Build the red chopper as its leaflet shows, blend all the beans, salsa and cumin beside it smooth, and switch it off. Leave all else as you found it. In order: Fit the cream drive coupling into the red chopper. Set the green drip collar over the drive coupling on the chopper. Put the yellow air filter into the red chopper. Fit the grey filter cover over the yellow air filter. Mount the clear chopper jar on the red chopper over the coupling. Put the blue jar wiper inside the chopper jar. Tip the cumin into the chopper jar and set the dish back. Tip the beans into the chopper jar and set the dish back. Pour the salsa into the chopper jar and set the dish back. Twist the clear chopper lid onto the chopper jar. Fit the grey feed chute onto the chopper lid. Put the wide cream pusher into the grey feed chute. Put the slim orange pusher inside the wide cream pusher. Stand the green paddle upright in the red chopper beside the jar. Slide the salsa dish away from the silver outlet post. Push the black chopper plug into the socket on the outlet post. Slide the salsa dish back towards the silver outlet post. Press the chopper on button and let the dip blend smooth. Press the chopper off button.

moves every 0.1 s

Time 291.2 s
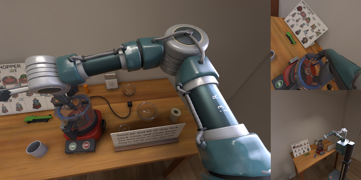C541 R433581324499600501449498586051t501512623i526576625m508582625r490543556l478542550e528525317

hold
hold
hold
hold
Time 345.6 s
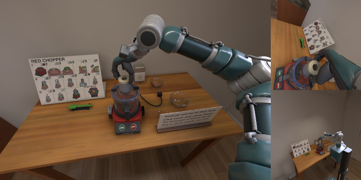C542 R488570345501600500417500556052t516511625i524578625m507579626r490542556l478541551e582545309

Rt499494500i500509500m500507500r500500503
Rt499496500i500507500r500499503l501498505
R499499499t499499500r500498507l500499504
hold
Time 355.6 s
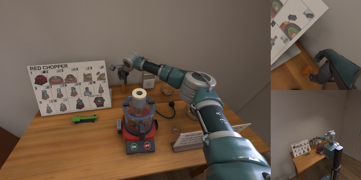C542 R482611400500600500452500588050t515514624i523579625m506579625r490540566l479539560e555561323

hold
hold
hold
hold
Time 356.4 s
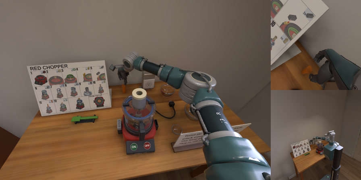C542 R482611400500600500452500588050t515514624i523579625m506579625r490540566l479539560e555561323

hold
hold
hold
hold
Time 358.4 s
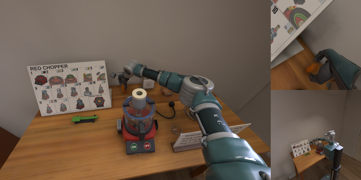C542 R482621399500600500452500588050t515514624i523579625m506579625r490540566l479539560e555565323

hold
hold
hold
hold
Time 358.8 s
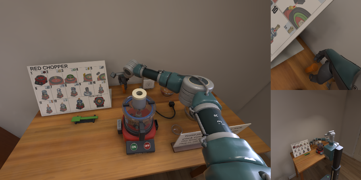C542 R482621399500600500452500588050t515514624i523579625m506579625r490540566l479539560e555565323

Rt500503500i500498500m500498500
Rt500505500i500496500m500495500
Ri500495500
Rt500505500i500496500m500495500
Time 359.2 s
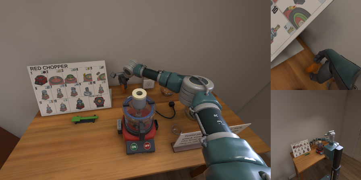C542 R481621399500600500452500588041t515519624i523575625m506575625r490540566l479539560e555565323

Rt500504500i500496500m500495500
Rt500504500i500496500m500495500
Rt500504500i500496500m500495500
Rt500504500i500496500m500495500
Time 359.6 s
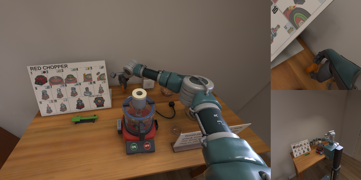C542 R481621399500600500452499588031t515523625i523570625m506569625r490540566l479539560e555565323

Rt500504500i500496500m500495500
Rt500505500i500496500m500495500
Rt500505500i500496500m500495500
Rt499500500i500496500m501500500
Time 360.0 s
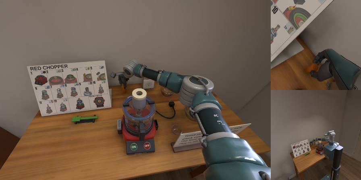C542 R481621399500600500452499588024t515526625i523565625m506565626r490540566l479539560e555565323

Ri500496501m500501500
Rt500500499i500498500
Rt501511497i500498499m499495498r500500499l500500499
Rt502518496i499496498m500491497r500500497l500500497
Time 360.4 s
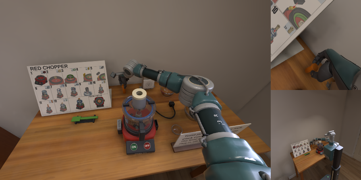C542 R482621399500600500452500588022t515527624i524564625m506565625r490540565l479539559e555565323

Rt501513498i499497499m500494499l501500497
Rt501512497i499495498m500493498r500500497
Rt501514496i499493498m500492497r500500497l501501498
Rt501515496m500491497l500500498
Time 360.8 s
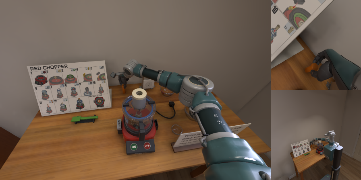C542 R482621399500600500452500588021t515528624i523565625m506565626r490540562l479540556e555565323

Rt501516496r500500497l500500498
Ri499492498m499491497r500500497l500500498
R499497499t501517495m499491496l500501498
R499492499m499490496r500501497l500501498
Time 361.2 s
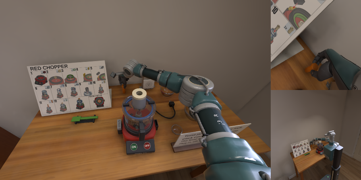C542 R481621399500600500452500588021t515528624i524564625m506565626r490540559l479540553e555565323

R499483498l500501498
R500472497t501518494
R501460495i499491497r499501499l500501499
R502449491500499499500e506475500
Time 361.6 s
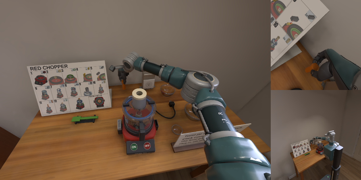C542 R482608398500600501452499588020t515529624i524564625m505564625r490541557l478541551e556560323

R503443486500497499500t501519494r499501499e508472499
R504438484500497500500t502520494i498491497m500489496r500502499e510470497
R504438483499497500500e509472495
R504437483500497500500t502521493i498490497m500489495e507472495
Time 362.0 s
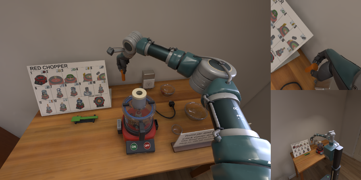C542 R485582390500600500450500587020t516529624i523564625m505564625r490543556l478542551e560547318

R504437482500496499500e504473495
R504438482e501472495
R505440480499497500500e501472494
R506446476499497500500
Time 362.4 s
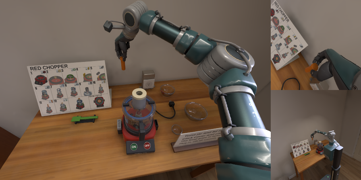C542 R486559386500600500444500583020t516529624i523564625m505564625r490543556l478542551e562537320

R509454470500495500500
R511464463500493500500
R513474456500491500500
R515485449500489500500t500521494
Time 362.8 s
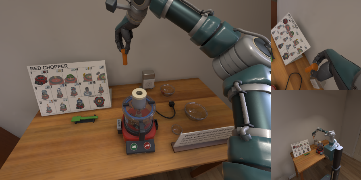C542 R487543364500600501436499577020t516529624i523564625m505564625r490543556l478542551e566529309

R517493444500488499500e535502485
R518498442499487499500e536503483
R518500440499487500500
R518502438499487500500
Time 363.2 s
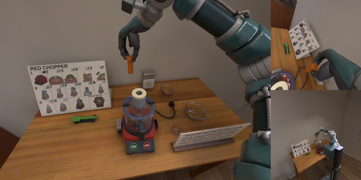C542 R497544344500600501423499564020t515528625i523564625m505564625r490543556l478542551e583531306

R518504439499488500500
R516505444499489499500
R513505454499491499500e523505483
R508504468499494500500
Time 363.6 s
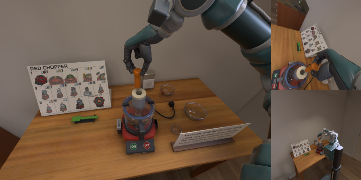C541 R503545326500600501416500554020t515528625i523564625m505564625r490543556l478542551e594534300

R504502481499497500500
hold
hold
R498500499
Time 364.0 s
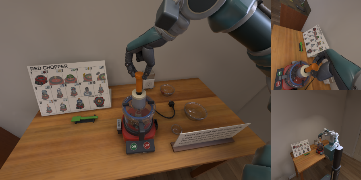C541 R504546321500600500414500552020t515528625i523564625m505564625r490543556l478542551e596535298

hold
hold
hold
hold
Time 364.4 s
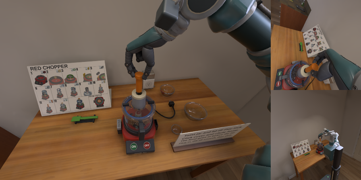C541 R504546321500600500414500552020t515528625i523564625m505564625r490543556l478542551e596535298

hold
hold
hold
hold
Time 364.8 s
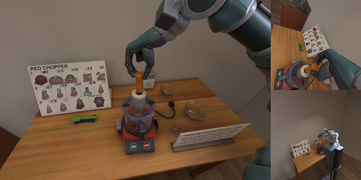C541 R504546321500600500414500552020t515528625i523564625m505564625r490543556l478542551e596535298

hold
hold
hold
hold
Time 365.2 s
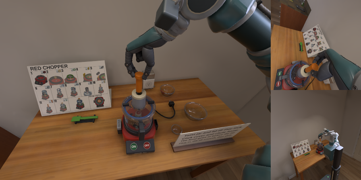C541 R504546321500600500414500552020t515528625i523564625m505564625r490543556l478542551e596535298

hold
hold
hold
hold
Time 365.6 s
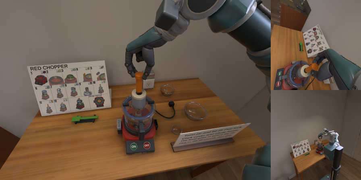C541 R504546321500600500414500552020t515528625i523564625m505564625r490543556l478542551e596535298

hold
hold
hold
hold
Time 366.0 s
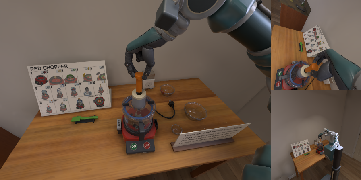C541 R504546321500600500414500552020t515528625i523564625m505564625r490543556l478542551e596535298

hold
hold
hold
hold
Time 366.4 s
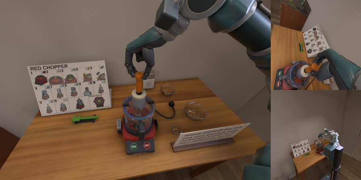C541 R504546321500600500414500552020t515528625i523564625m505564625r490543556l478542551e596535298

hold
hold
hold
hold
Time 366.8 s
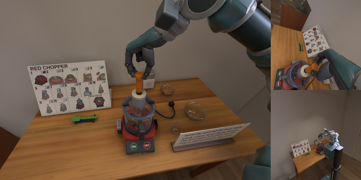C541 R504546321500600500414500552020t515528625i523564625m505564625r490543556l478542551e596535298

hold
hold
hold
hold
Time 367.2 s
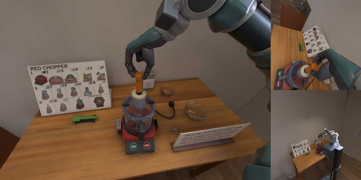C541 R504546321500600500414500552020t515528625i523564625m505564625r490543556l478542551e596535298

hold
hold
hold
hold
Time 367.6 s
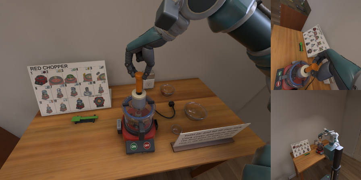C541 R504546321500600500414500552020t515528625i523564625m505564625r490543556l478542551e596535298

hold
hold
R500503499
R500506500499499501500
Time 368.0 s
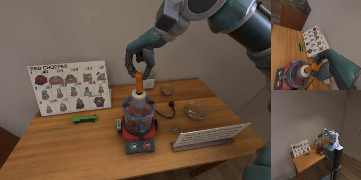C541 R504547321500600500414500552020t515528625i523564625m505564625r490543556l478542551e596535298

R500508500
R499507499
R499507498
R499506499
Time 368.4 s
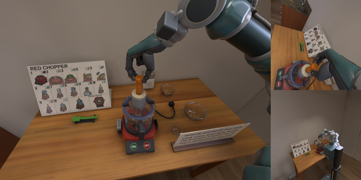C541 R504550321499600499414500551020t515528625i523564625m505564625r490543556l478542551e597537297

R499504499
hold
hold
hold
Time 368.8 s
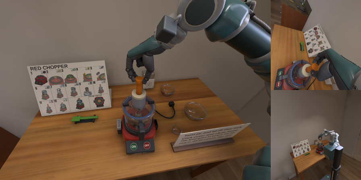C541 R504551321499600499414500551020t515528625i523564625m505564625r490543556l478542551e597538297

hold
hold
R499503499
R499508499
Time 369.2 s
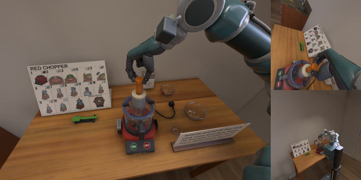C541 R504551321499600499414500551020t515528625i523564625m505564625r490543556l478542551e597538297

R499515499
R499520498
R499524498
R499523499
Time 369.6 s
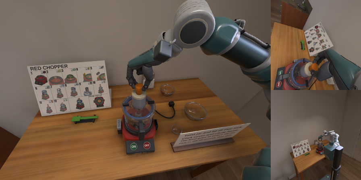C541 R504560321499600499414500551020t515528625i523564625m505564625r490543556l478542551e599542296

R499518499
R499512499
R499506499
hold
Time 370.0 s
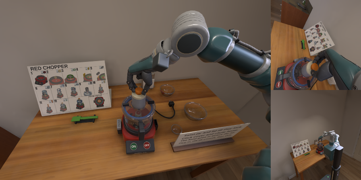C541 R504563322499600499414500551020t515529625i523564625m505564625r490543556l478542551e600544296

Rt500520493i498489496m501490496
R499504499
hold
R499504499500500500500t500512497i499494498m500494498
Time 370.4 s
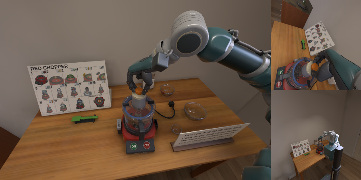C541 R504563322500600499414500551021t515528624i523563625m507564625r490543556l478542551e600544297

Rt500501500i500499500m499499500
Rt500499500i500501500m499501500
Rt500499500i500502500m499502500
Rt500498500i500502500m500502500
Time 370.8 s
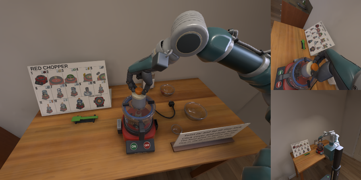C541 R504563322499600499414500551023t515527624i523566625m506566625r490543556l478542551e600544297

Rt500497500i500503500m500503500
Rt500491500i500508500m500508500r500499502l500499502
R499503498t500490501m501509500r500498506l500499503
Rt500490501i501508500m501509500r500499504l501497504
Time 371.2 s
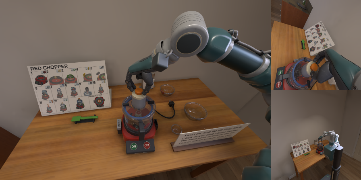C541 R504564322499600499414500551032t515524623i523572625m506571625r490542558l478541553e600544296

Rt500491501i501503500m501506500r500497504l501499505
Rt500492501i500500501m500502500r500498504l500500503
Rt500495501m500498501l500500503
Rt500499500i499500500m500500501r500501504l500500503
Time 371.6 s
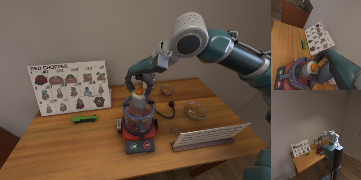C541 R504564321499600499414500551045t515515625i524575626m507576625r490539564l478539558e600544296

Rt501511499i500497499m500498500r500501501l501500501
Rr500501499l501500499
Rm500497499
Rt500508499r500500498l500500498
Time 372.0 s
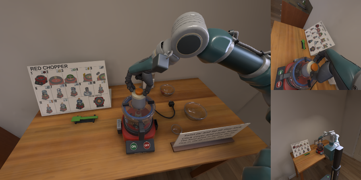C541 R504564321499600499414500551036t515523624i524573625m507575625r490540564l479539558e600544296

Rt500506499i500497500m500497499r500501498
Rt500508499m500496500r500501498l500501498
R499500499t500509498i499497499m500496499r500501498l500501498
R499492499t501510498i499497499m500495499r500500497l500501498
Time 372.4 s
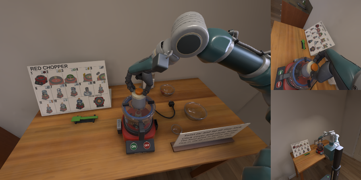C541 R504564322499600499414500551035t515524624i524572625m507575625r490541562l479540556e600544296

R499481499t501511498i499496500l500501498e498491500
R499474499t501509498i500496500r500500497l500501498e497487500
R499476498t501508499i500497500m499496499l500501498
R499485498t501505499i500498499m499497499r500501498l500501498
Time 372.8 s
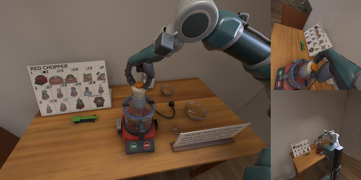C541 R504555321499600499414500551035t515524624i524572625m506576625r490541558l478542553e599540297

Rt501503499i500499499l500500499
R499499499t500502500i500500499m500498500r499501500l501499500
Rt500501500i500501501m500499500r499500502l501499502
Rt499496501i500501501m500498501r500499505l500498504
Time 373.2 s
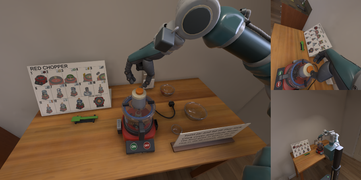C541 R504554321499600499414500551033t515525624i524573625m506574625r490542559l479541553e598539297

Rm500499500l500499504 B499502500
B497508500
Rr500500502l500500502 B493517500
Rt500499500r500500502l500500502 B489528500
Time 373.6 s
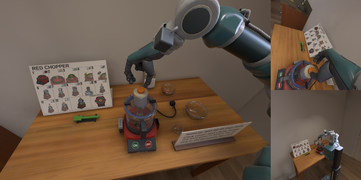C542 R504555324499600499414500552036t515522625i524572625m506573625r490541563l478540557e598540299

B485537501
Rr500500502 B481546501
Rl501500501 B478553501
B476559501
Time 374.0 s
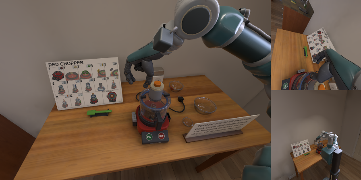C542 R500554320499600499415500552036t515521625i524572625m506573625r490541565l479540559e596539296

Rr500499501 B475563501
Rl500499501 B474566501
B473568501
B473568501
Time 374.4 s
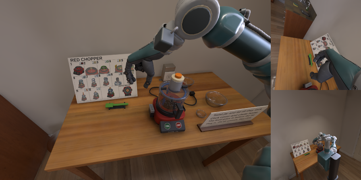C542 R501555320499600499415500552036t515521625i524572625m506573625r490540566l479539560e599540296

B474566501
B475563500
B477558500
B479552501
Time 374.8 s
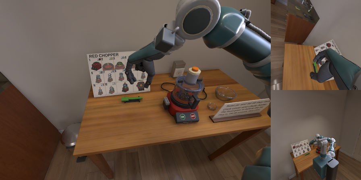C542 R504560321499600499415500552036t515521625i524572625m506573625r490540566l478539560e600545297

B483544501
B486536501
B489527500
B493517500
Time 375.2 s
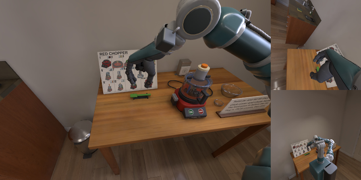C542 R503554322499600499415500553036t515521625i524572625m506573625r490540566l478539560e598539296

hold
hold
hold
B500501500
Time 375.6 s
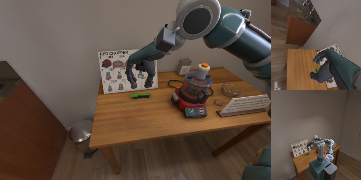C542 R504554323499600499415500553036t515521625i524572625m506573625r490540566l478539560e597539295

hold
hold
hold
hold
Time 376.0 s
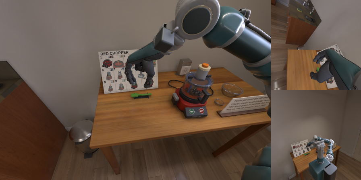C542 R508557322499600499415500553036t515521625i524572625m506573625r490540566l478539560e602542295

hold
hold
hold
hold
